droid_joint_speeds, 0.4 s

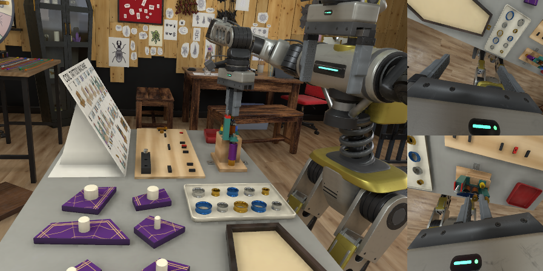R joints 111 50 -98 134 -75 87 -112, 302 -154 164, 0 0 -100, 25 -97 0, 18. L joints 131 60 -95 114 123 -110 59, 328 251 320, 0 0 -100, 0 -100 0, 110. Torso joints 400. Base. Camera 728 706 383, -35 -89 -30, -94 35 7

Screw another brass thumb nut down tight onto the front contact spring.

[-0.12, 0.01, 0.09, 0.00, -0.05, 0.05, -1.57, 0.84, 0.00, 0.00, 0.00, 0.00, 0.00, 0.00, 0.00, 0.00, -0.001, 0.000, 0.000, 0.000]
